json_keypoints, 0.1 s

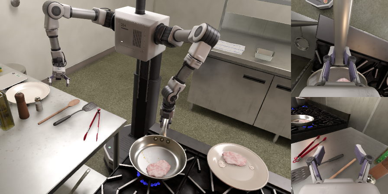R 590 -168 193, 63 75 -18, 77 -61 17, 82. L 403 443 89, -10 -4 -99, -36 93 0, 24. Camera 1325 843 917, -72 -42 -55, -55 83 8
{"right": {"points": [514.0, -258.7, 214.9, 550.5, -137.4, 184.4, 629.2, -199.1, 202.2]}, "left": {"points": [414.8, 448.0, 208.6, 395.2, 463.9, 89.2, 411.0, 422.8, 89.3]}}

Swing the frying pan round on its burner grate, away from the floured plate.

{"right": {"points": [529.2, -234.8, 211.5, 551.9, -110.3, 180.7, 637.1, -163.5, 195.8]}, "left": {"points": [428.5, 418.9, 209.3, 413.6, 421.0, 89.8, 423.9, 403.8, 89.9]}}
